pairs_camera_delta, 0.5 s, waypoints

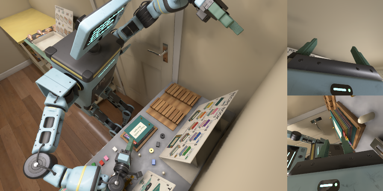R -63 249 761, 27 -63 73, -3 75 66, 38. L 256 -198 415, 49 82 -31, -69 14 -71, 110. Base. Camera 811, -12 -63 -77

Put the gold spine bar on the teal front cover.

R: position x=-22 y=+12 z=-46 rotation rx=-15.2 ry=+3.6 rz=-5.3 | L: position x=+0 y=+0 z=+0 | base forward=+0 left=+0 turn_left=+0.0
